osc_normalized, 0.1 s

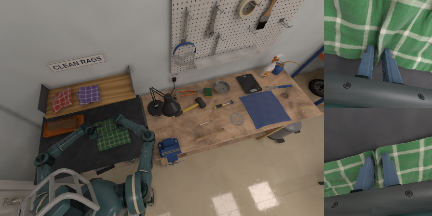R 556 -107 14, 1 1 -100, -99 -13 -1, 16. L 534 120 14, 0 1 -100, -99 -13 -1, 16. Base. Camera 30 -377 1218, 47 -6 -88, -20 -98 -4

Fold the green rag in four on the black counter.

[0.000, 0.000, 0.000, 0.000, 0.000, 0.000, 0.72, 0.000, 0.000, 0.000, 0.000, 0.000, 0.000, 0.72, 0.000, 0.000, 0.000]
